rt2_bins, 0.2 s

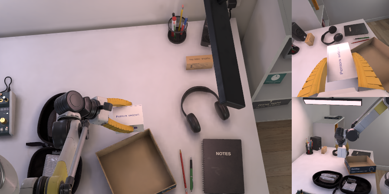R 505 210 178, 50 -48 -72, -70 -71 -1, 72. Camera 209 -184 1553, 27 27 -93, 65 -76 -4

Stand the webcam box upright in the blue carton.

0 102 100 129 128 128 101 102
